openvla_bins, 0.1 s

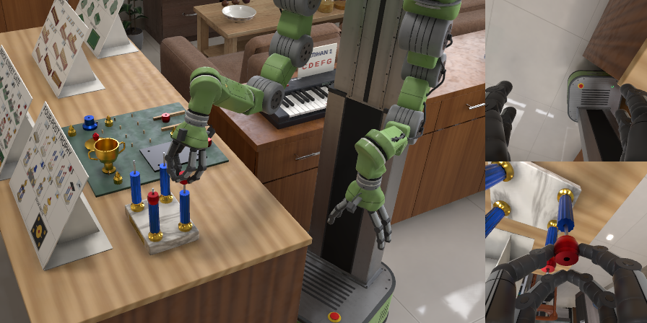R -165 39 1616, -28 93 25, 80 37 -47, 23, tips 18 -19 147, 18 20 147, -18 6 145, -18 -5 145. L 303 175 1589, -4 81 58, -78 -39 49, 126, tips 18 74 147, 18 -74 147, -18 -74 147, -18 74 147. Base. Camera 1956, 4 -82 -58

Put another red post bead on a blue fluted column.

128 134 133 128 128 128 17 128 128 128 128 128 128 128 128 128 128 128 128 128 128 128 128 128 128 255 128 128 128 128 128 128 128 128 128 128 128 128 128 128 128
